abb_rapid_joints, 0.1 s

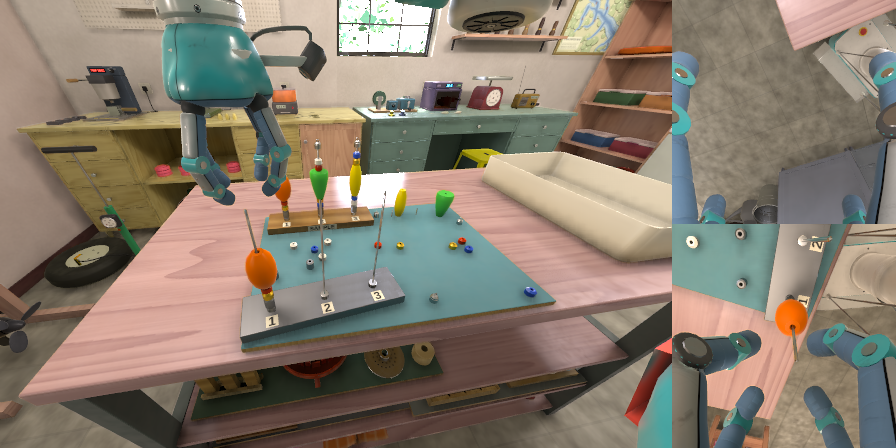R joints 77 35 -65 106 85 -96 -46, 397 -80 240, 0 0 -100, -65 76 0, 44, tips 0 -29 123, 29 0 123, 0 29 124, -29 0 123. L joints 89 60 -59 91 -79 107 -37, 476 258 403, 0 0 -100, 0 -100 0, 126, tips 0 73 123, 73 0 123, 0 -73 123, -73 0 123. Torso joints 587. Base. Head -32 34. Camera 152 -46 340, 70 -43 -57, -52 -85 0
T_ROB_R: MoveAbsJ [77.0,35.1,-65.1,106.0,85.0,-96.2,-46.0], vmax, fine, tool0;
T_ROB_R: g_MoveTo 44.2;
T_ROB_R: Set_thumb [0.0,-28.7,123.3];
T_ROB_R: Set_index [28.7,0.0,123.2];
T_ROB_R: Set_middle [0.0,28.9,123.7];
T_ROB_R: Set_ring [-29.0,0.0,123.4];
T_ROB_L: MoveAbsJ [88.5,60.0,-58.9,91.3,-78.6,106.8,-37.0], vmax, fine, tool0;
T_ROB_L: g_MoveTo 126.1;
T_ROB_L: Set_thumb [0.0,72.7,123.1];
T_ROB_L: Set_index [72.8,0.0,123.1];
T_ROB_L: Set_middle [0.0,-72.8,123.1];
T_ROB_L: Set_ring [-72.8,0.0,123.1];
Set_torso [587.3];
Set_base [0.0,0.0,0.0];
Set_head [-31.5,34.5];

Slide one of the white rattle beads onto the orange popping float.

T_ROB_R: MoveAbsJ [76.7,35.5,-65.3,105.2,84.7,-95.9,-47.3], vmax, fine, tool0;
T_ROB_R: g_MoveTo 44.4;
T_ROB_R: Set_thumb [0.0,-28.4,123.4];
T_ROB_R: Set_index [28.4,0.0,123.2];
T_ROB_R: Set_middle [0.0,29.2,123.6];
T_ROB_R: Set_ring [-28.6,0.0,123.4];
Set_head [-31.5,34.4];
